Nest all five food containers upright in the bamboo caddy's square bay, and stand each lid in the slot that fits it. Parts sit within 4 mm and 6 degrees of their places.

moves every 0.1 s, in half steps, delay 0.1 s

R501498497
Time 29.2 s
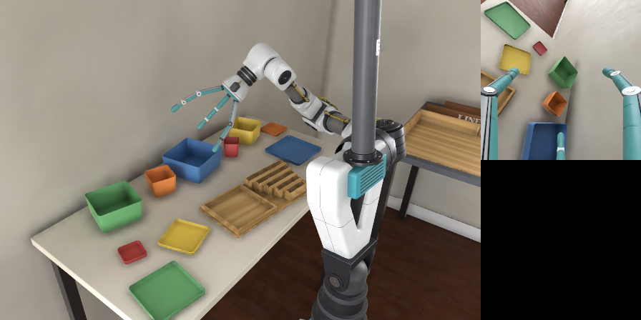C532 R468642524431566471438465570175t500404700i583548700m417548700e573658581

R500492496
R501478494e511482498
R503460493501500502500e516460495
R503440493e519442493
R503432493e518434491
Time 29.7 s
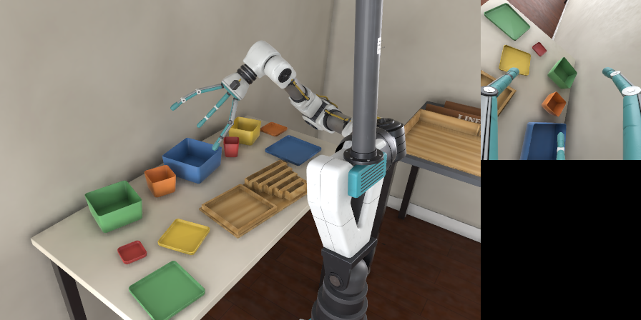C532 R468638523430565471438465570175t500404700i583548700m417548700e574652581

R501432497e515434490
R499440498e517440489
R501442497e517442489
R499446498e517444489
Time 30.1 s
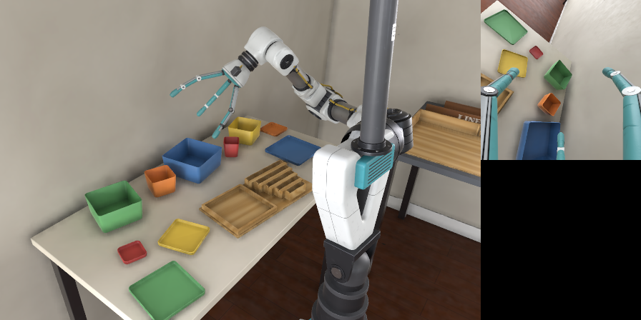C532 R468628523430565471438464570175t500404700i583548700m417548700e576642579

R499444498e515442490
R498446497e513444491
R498448497e513448491
R499450498e513450491
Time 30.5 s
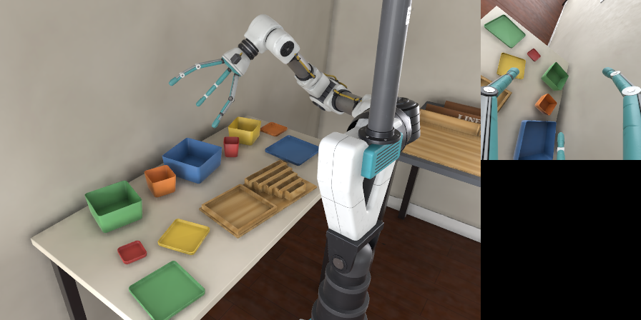C532 R468620523430565471438464570175t500404700i583548700m417548700e577635578

R499458498e513454491
R499470498e515466493
hold
R499494498499500498500
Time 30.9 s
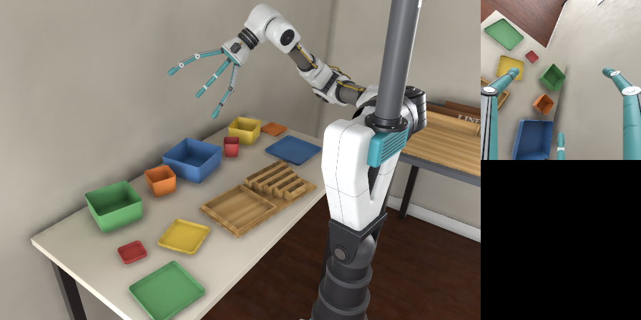C532 R468614524430565471438464570175t500404700i583548700m417548700e578627577

hold
hold
hold
R500496496
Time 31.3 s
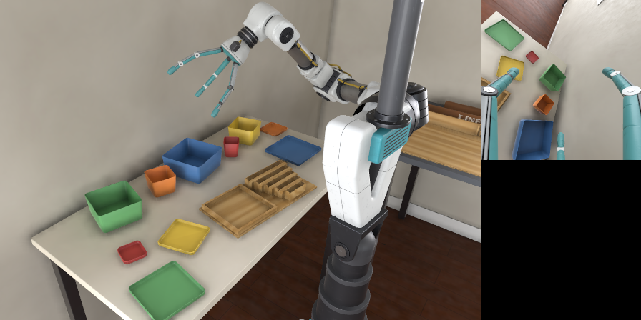C532 R468613524431566471437465570175t500404700i583548700m417548700e579626576

R498496497501500502500
R492496503502502503500
R486496511506504506500
R478494521508506509500
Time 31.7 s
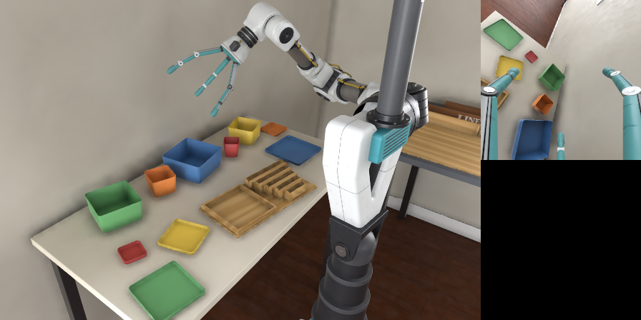C532 R467613524430565471438464570175t500404700i583548700m417548700e579626576

R470494531510508512500e511502502
R463490542515510516500e515500505
R458488553518512521500e518500505
R453486563525512524500e517504504
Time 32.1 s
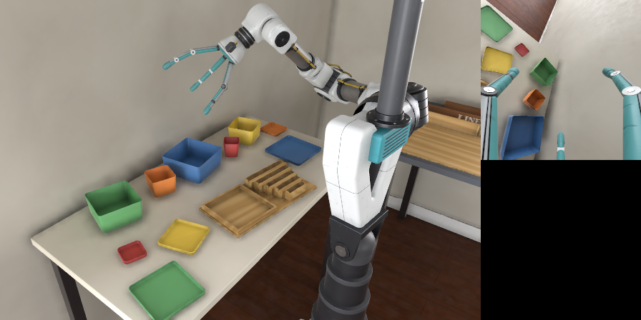C532 R462612530424562478444456570175t500404700i583548700m417548700e579626576

R450484570529514527500e517504504
R448480578534514531500e519506504
R450476582539514532500e522506505
R452472585548514534500e522506505
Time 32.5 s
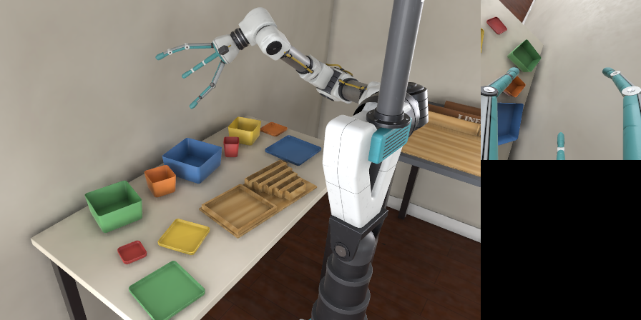C532 R453609543415552493456438565175t500404700i583548700m417548700e581626577

R457468585555512534500e524506504
R462464581562510534500e524508504
R466462574569508534500e527508504
R473464562575506533500e527510504
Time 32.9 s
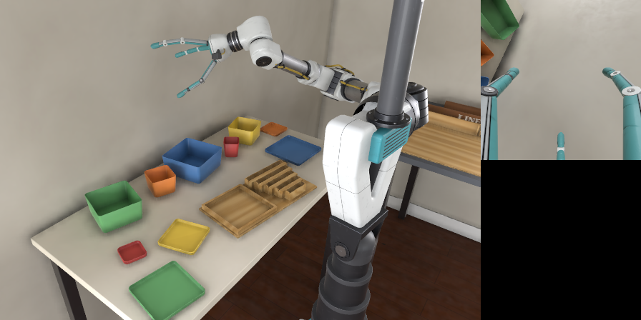C532 R445602560406533513475412542175t500404700i583548700m417548700e585626578

R478466547583502530500e529508505
R482470528590498526500e528510503
R486470504596494524500e528506503
R487466473599488525500e527502504
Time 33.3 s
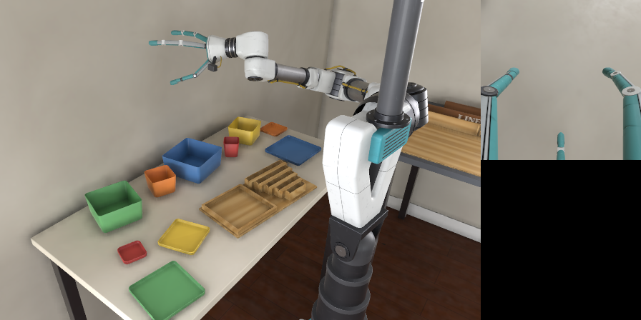C532 R442596567403512523488401503175t500404700i583548700m417548700e588627578

R490452433603478527500e519494504
R491438389606468529500e513484506
R497432346609456530500e503474505
R502446314613448525500e497462507
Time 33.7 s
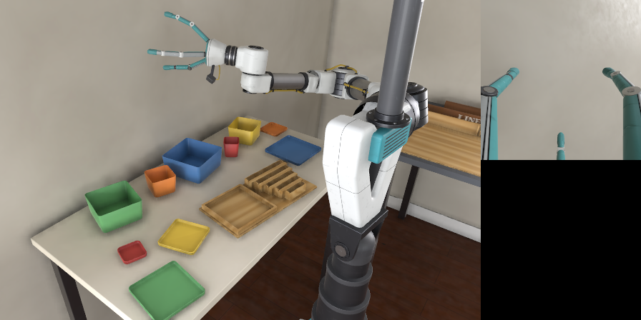C532 R440587557402487512506414449175t500404700i583548700m417548700e590626579

R510478299615444517500e492460505
R515522303617444509500e489456505
R519570325618448499500
R521614358618454489500e489458502
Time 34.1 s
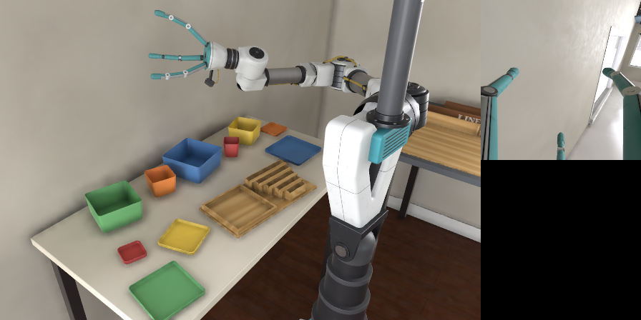C532 R442583524406482473533460414175t500404700i583548700m417548700e589618580

R522648401619460481500
R521670447615468476500e493466500
R517680494614476470500e493464500
R518680536609484466500e489462498
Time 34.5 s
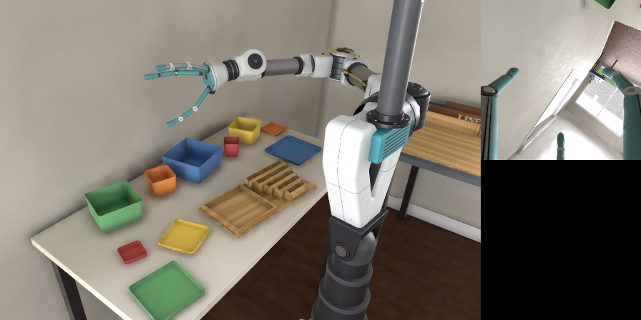C532 R445609507413515452550513414175t500404700i583548700m417548700e587610580

R518668576605492464500e492460498
R519652609598498464500e497460499
R521628634591504464500e496460498
R524604646585510465500e499460498
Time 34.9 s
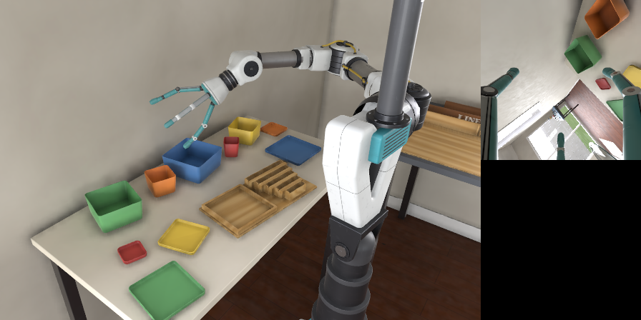C532 R449638520422553467559547435175t500404700i583548700m417548700e586605580

R526580652578514467500e492462495
R528558648572516471500e495464496
R528538641562518475500e498468497
R527522628555518479500e495476496
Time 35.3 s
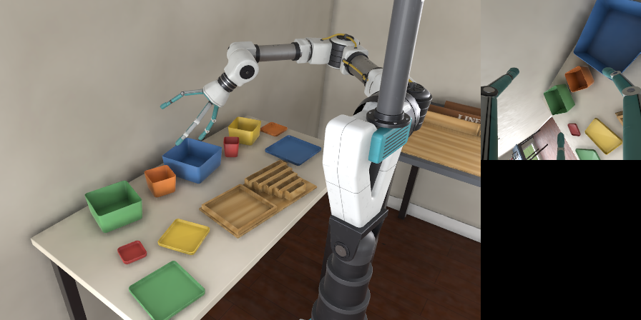C532 R453653546431573499565560453175t500404700i583548700m417548700e585599580

R525510610546516483500
R522504590538514485500
R516498570529512489500
R511494547519508493500
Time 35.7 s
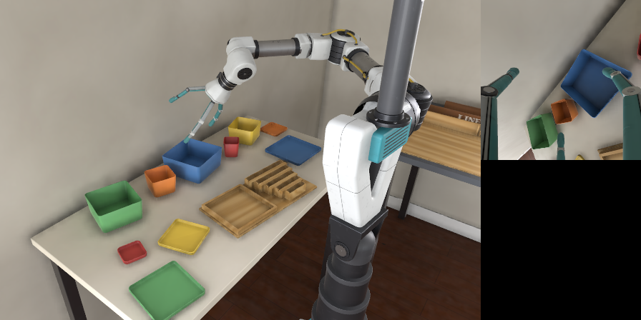C532 R458656567440576525567565464175t500404700i583548700m417548700e585594579

R507496526511506495500
hold
hold
hold
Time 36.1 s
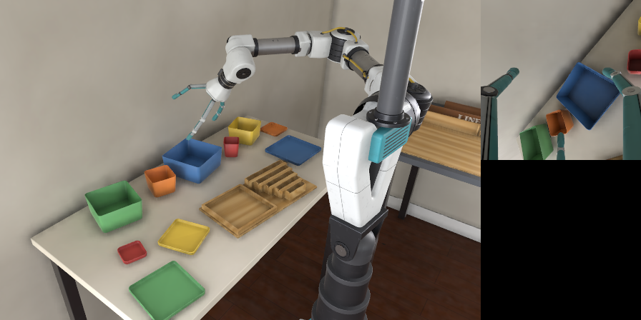C532 R459656571442576529567565465175t500404700i583548700m417548700e585593579

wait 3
R500496493
R500494493
R500494493
hold
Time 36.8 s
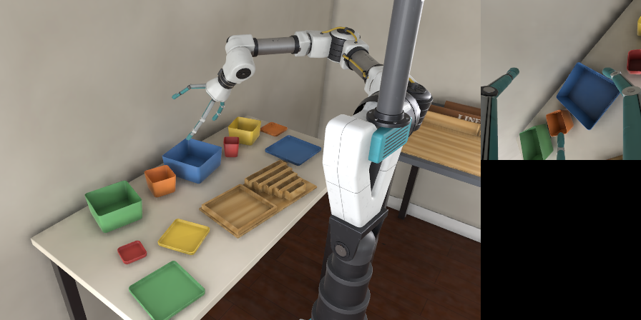C532 R459655571442576530567565465175t500404700i583548700m417548700e584593579

hold
hold
R494488499t500505500i496498500m504498500
R489484502t500511500i491495500m509495500
R475502509t500512500i490494500m510494500
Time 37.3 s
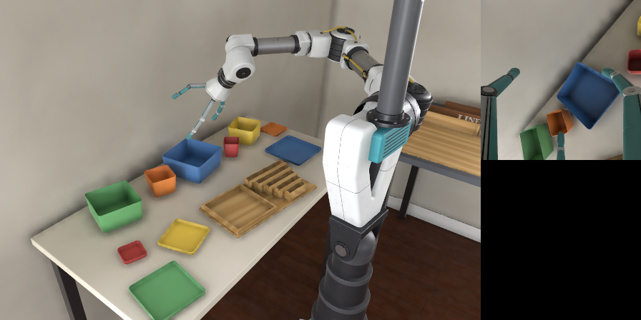C532 R459654571442576530567565465173t500407700i580547700m420547700e584593579

R465532515t500511500i490494500m510494500
R458564520t500511500i490494500m510494500
R458582520t500504501i495497501m505497501
R463586516t500516501i480488502m520488502
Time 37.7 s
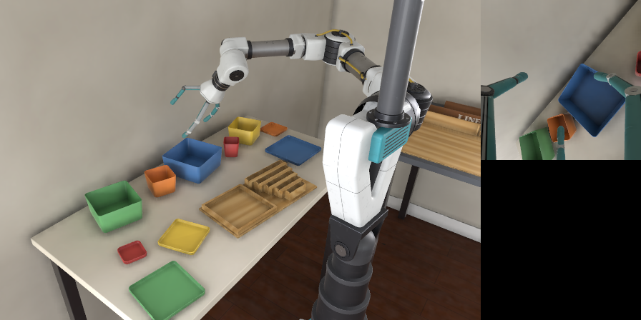C532 R452662574442576530568565465140t500424700i566538700m434538700e579597578

R470582512500500500500t500502499i498499499m502499499
R481570507t500511500i486492500m514492500
R489556505t500495499i508505498m492505498
R496540500t500495500i507504499m493504499
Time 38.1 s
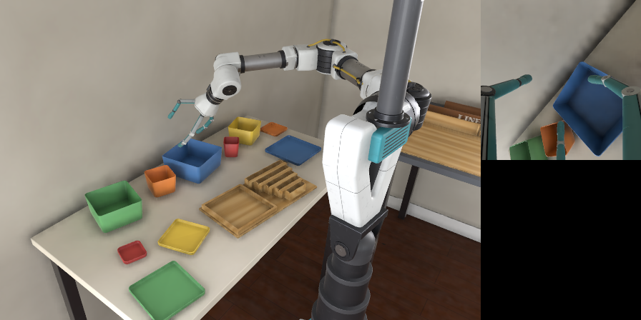C532 R448674576443576529568564465116t500433700i555531701m445531701e575604577

R496526498t500493499
hold
hold
R501500497
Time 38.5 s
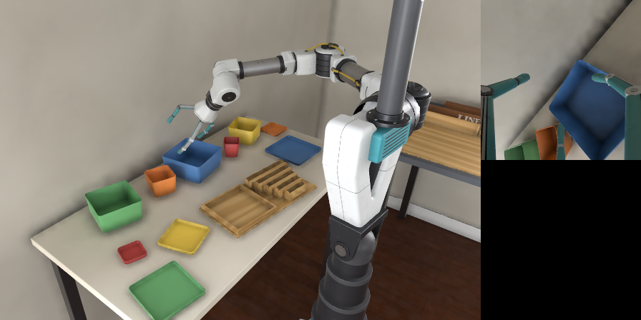C532 R448677576442576529568565465135t500426699i564537699m436537699e575606577

hold
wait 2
R501506497
R501516497
R501530497
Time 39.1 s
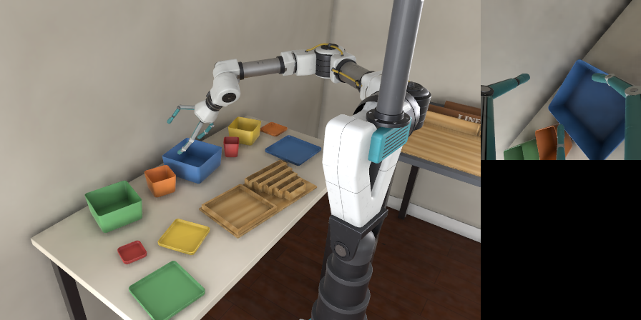C532 R448678576442576529568565465135t500426699i564537699m436537699e575606577

R501538497
R502540496
R502536496e497514499
R501526497
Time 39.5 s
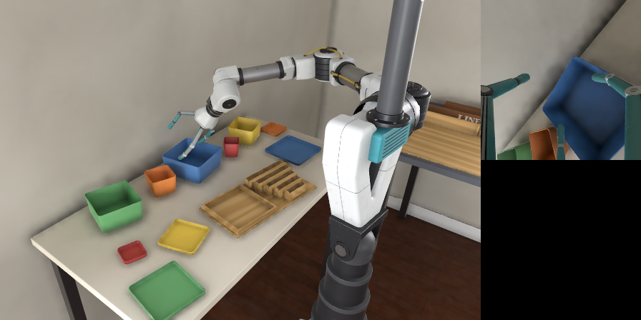C532 R448685576442576529568565465135t500426699i564537699m436537699e574609577

R501516497
R501508497
hold
R501500497
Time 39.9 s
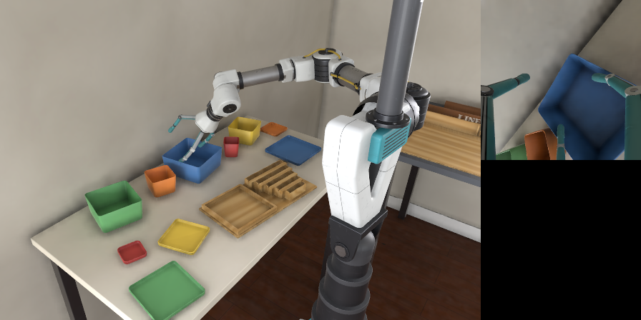C532 R448687576442576529568565465135t500426699i564537699m436537699e574610577

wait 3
Rt500498500i502501500m498501500
Rt500492500i507504500m493504500
Rt500489500i510506500m490506500
hold
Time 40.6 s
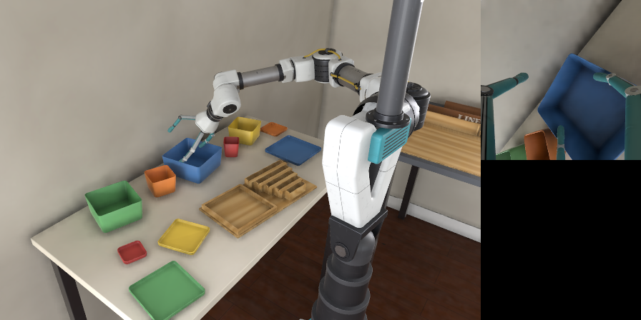C532 R448687576442576529568565465146t500420699i569540700m431540700e574610577

Rt500496500
Ri505502499m494502499
Ri506502499m493503499
hold
R501496497i507503498m492503498
R501490497i508503498m491504497
R501480497i509504498m490504497
R501466497i510503497m490503497
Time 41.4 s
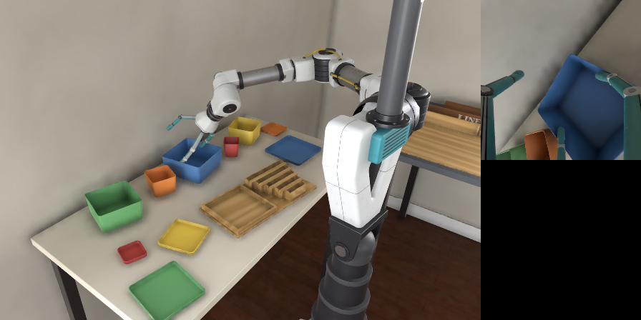C532 R448687576443576529568565465154t500414699i570542701m429542701e574610577

R498452497i511502497m489502497
R500454496
R500462496i512501497m488501497
R501474497i513501496m487501496
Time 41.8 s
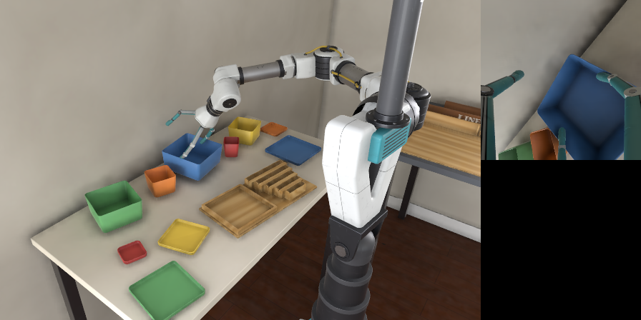C532 R448682576442576529568565465155t500414699i570544700m429544700e574607577

Ri514501496m486501496
Ri515501496
Ri516501496m485501496
R500496496m484501496
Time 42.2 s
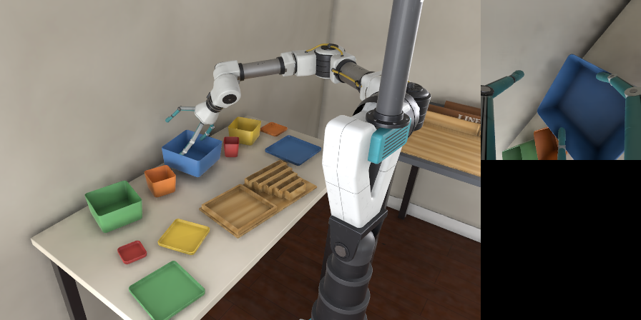C532 R448679576442576530568565465155t500414699i570543700m429544700e575606577

Ri517501496
Ri518501495m483501495
Ri519501495m482501495
Rm481501495
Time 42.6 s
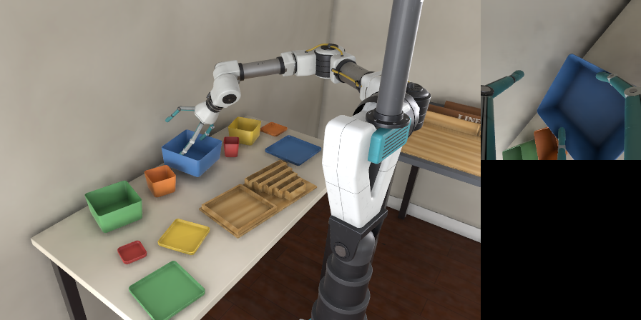C532 R448679576442576530568565465154t500414699i570543700m430543700e575606577

Ri520502495m480502495
R501494497m479502494
R501480497i521503494m478502494
R501462494i522503494
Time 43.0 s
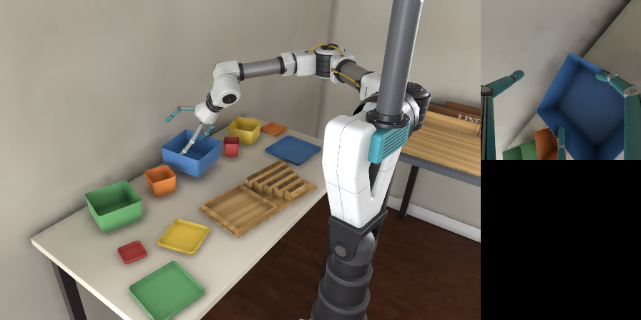C532 R448679576442576529568565465154t500414699i571542701m430542700e575606577

R509440485502502499500i523503493m477502493
R520430468502506499500m476503493
R539434442502508499500i524503493m475503493e513454501
R558448416499512498500i525503492
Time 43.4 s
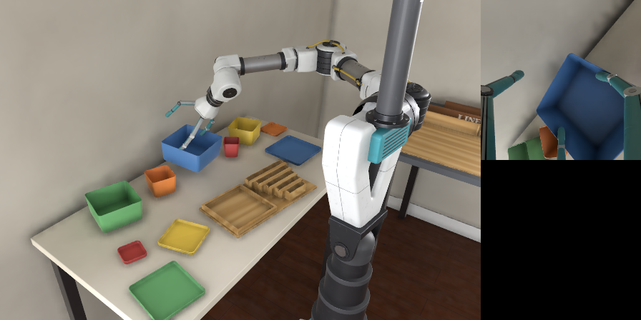C532 R449672575443576530567565464154t500414699i571542701m430542700e576602577

R571464400499514498500m474504492
R579478390499516498500i526504492m473504492
R580486387500518500500i527504491m472504491
R580492387502518499500i528504491e479482490
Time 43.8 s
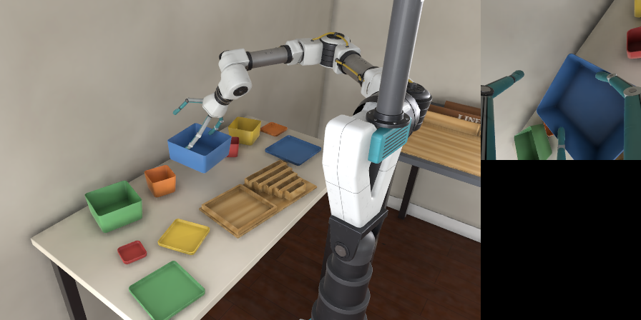C532 R461665559445576535564565459154t500414699i570542701m429542700e577596577

R580496387502518499500i529504491m471504491e469482484
R580500387501520497500i530505490e459482484
R581506385499520498500m470504490e447488477
R581510385499520498500i531505489m469504490
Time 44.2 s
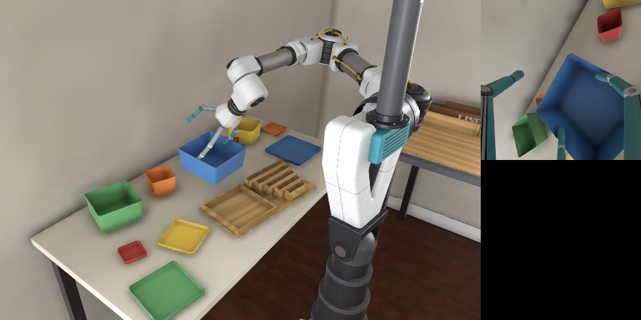C532 R472665544449576540560565454154t500414699i570542701m429542700e573593575

R580518387499518498500i532505489m469505489
R578520391501516497500i533506489m468505489
R571528400502514499500i534506488e421518458
R561536414502512499500m467505488e425526457
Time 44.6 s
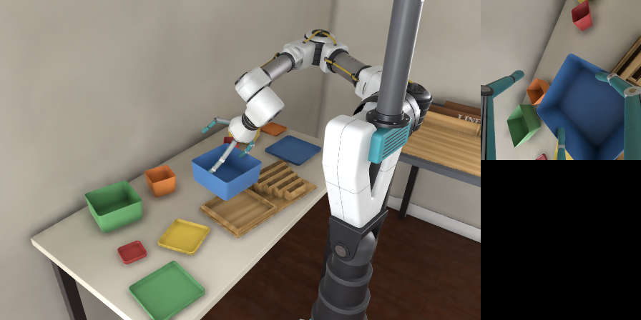C532 R485667527453576544555565448154t500414699i570542700m429542700e562594570

R541544438i535506488m466505488e445530469
R527546461i536506487e465536479
R514540481i536507487m465506487e485526495
R506528491i537507486m464506487
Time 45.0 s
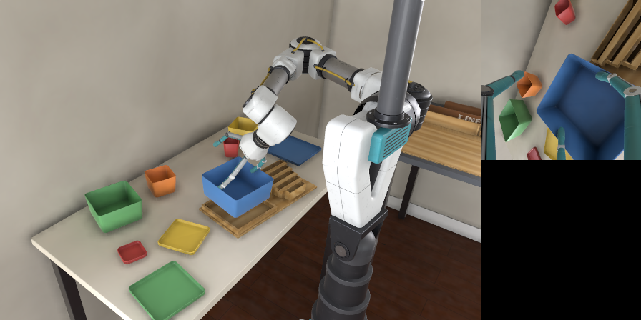C532 R493674516455576547553565445154t500414699i570542700m429542700e551598564

R503516493i538507486m463506487
Rm463506486
Ri539507485m462507486
Ri540507485m461507485
